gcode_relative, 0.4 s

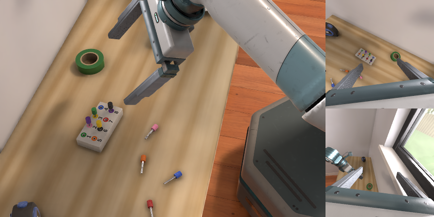R 554 -316 431, 81 29 -51, 42 -89 16, 128. L 650 -116 118, 41 -39 -82, -26 -91 31, 128. Camera 873 422 710, -31 -55 -78, -86 51 -2

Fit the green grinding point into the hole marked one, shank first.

T2 G91 G1 X28.5 Y-6.5 Z-15.1 A6.7 B-6.8 C6.7 S128.0
